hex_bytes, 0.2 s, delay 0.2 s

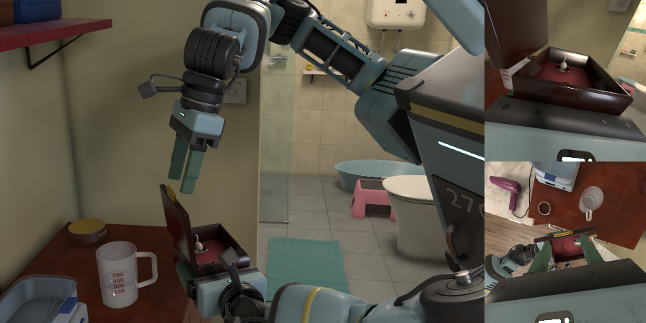R -97 296 739, -25 96 -11, -42 -1 91, 55. L -55 470 760, -41 4 91, 91 3 41, 94. Camera 1354, 0 34 94, 100 -1 0

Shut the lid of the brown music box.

7FA80382E8008008008098007FF7FF8008008003BD
